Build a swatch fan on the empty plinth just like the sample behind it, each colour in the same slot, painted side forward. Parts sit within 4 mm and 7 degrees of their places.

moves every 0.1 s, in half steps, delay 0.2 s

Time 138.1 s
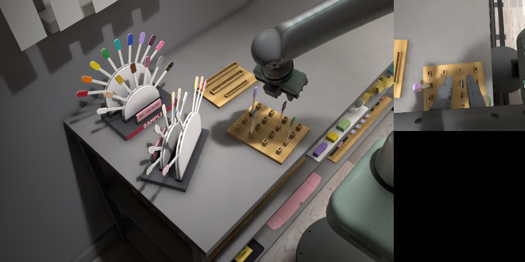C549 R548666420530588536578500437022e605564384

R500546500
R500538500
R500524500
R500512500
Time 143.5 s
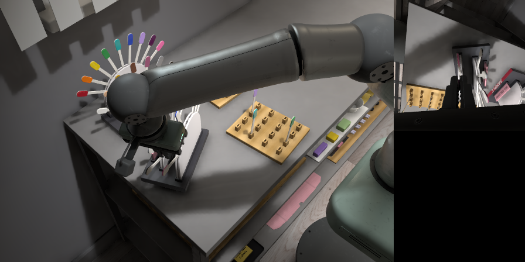C549 R477654368509596528405500530003e560588364

R503508508e506496495
R501508508
R501508506
R503508508
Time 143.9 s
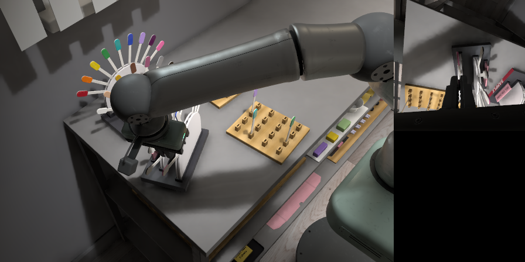C549 R477656369509596528405500530003e561587364

R503508508
hold
R500502502500500500519
hold
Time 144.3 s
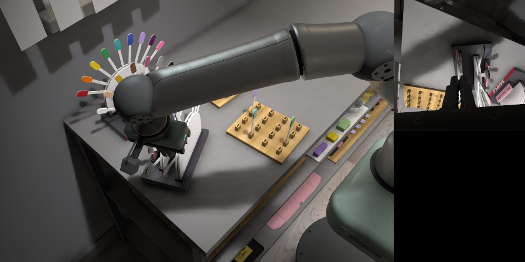C549 R478657371509596528405500530003e561587364

hold
hold
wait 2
R498488496
R499472494
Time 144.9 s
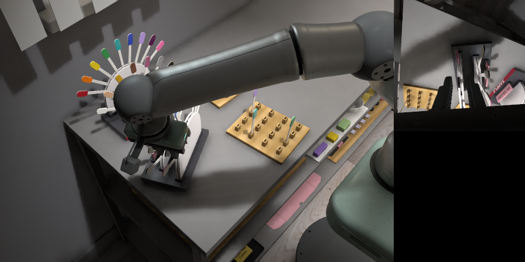C549 R478657371509596528405500530022e561587364

R506454497
R518446504498502502500
R538458523494506503500
R556478547492510503500
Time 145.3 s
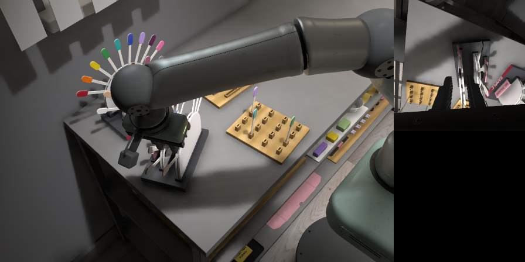C549 R479649370509596527405500531022e564584365

R575500563490516503500
R587514566488520505500
R597520562485520507500
R601522559485520507500
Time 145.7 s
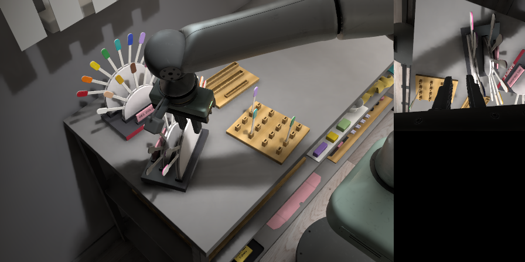C549 R497648384507598517410499543022e579573374

R604522551487520507500
R607522545487520507500
R609522539487518507500
R609522539487518507500
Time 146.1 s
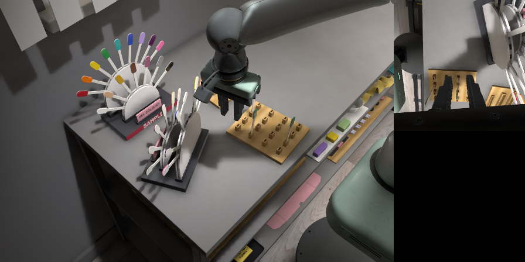C549 R521653395503600506417499556022e601565383

R607526537492514505500
R601530535496508502500
R584534529e567502520
R562534523
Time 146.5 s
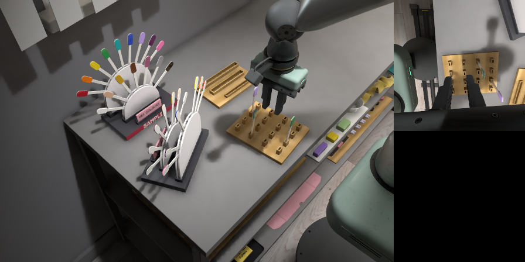C549 R541659402500600500422500563022e623563388

R533532513
R512524505500500500500
R502514500
R502504500
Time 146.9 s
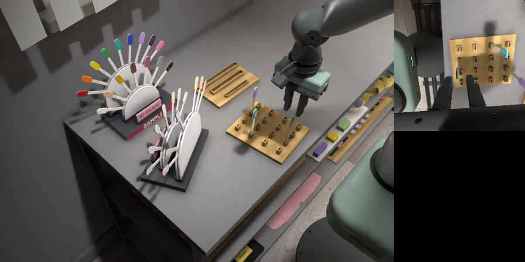C549 R550665406500600500422500563022e628563390

hold
hold
R498510500
R496522502500500498500
R498534502
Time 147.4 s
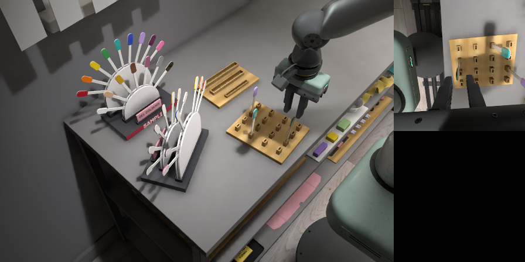C549 R550667406500600500422500563022e627563390

R500542500
R500536500
R500522500
R500510500
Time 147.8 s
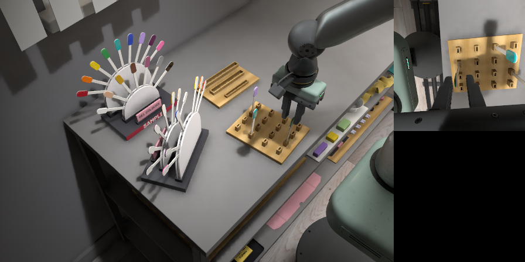C549 R550674406501600500422501563022e620563389

R500504500500500500478
hold
hold
hold
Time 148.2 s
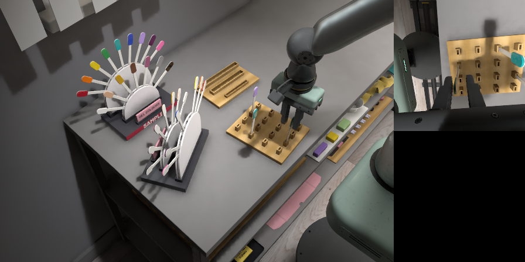C549 R549676406501600500422501563003e619563389

R500498500
R500488500
R500474500500502500500
R496454500500506500500
R488438501500514500500
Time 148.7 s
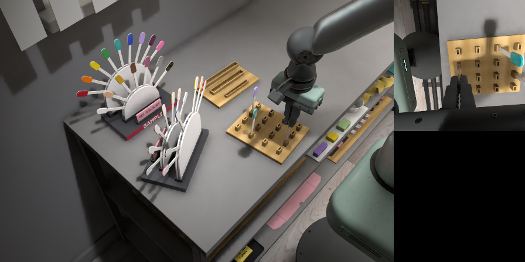C549 R550673406501600500423501563003e622563389

R476430502502538498500
R464432503504560494500
R458442502505574492500
R456450502503580492500
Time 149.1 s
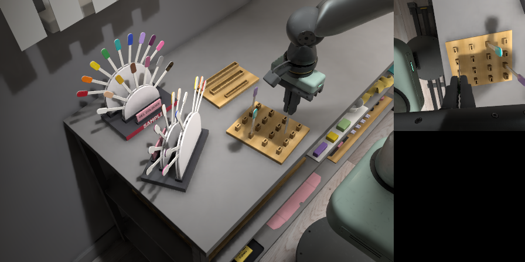C549 R544659406502600501443500582003e624563389

R456456502502582494500
R452458500501584494500
R450460500499584492500
R450462500499582492500
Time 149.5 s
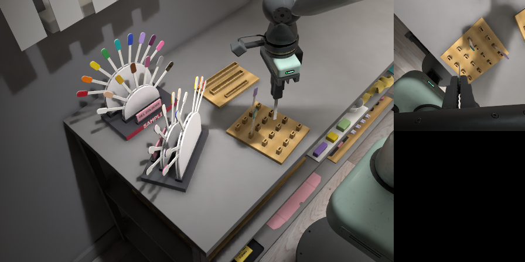C549 R536649406508600501493500600003e614563387

R448464500499582494500
R446466499497584494500
R444468501495584494500
R442470501494582496500e446514493
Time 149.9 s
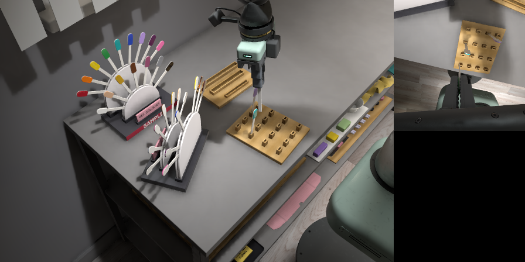C549 R524641406511599493554500584003e601565386

R438476501492582497500
R436480501492584497500
R433488506492584497500
R429494506492580499500
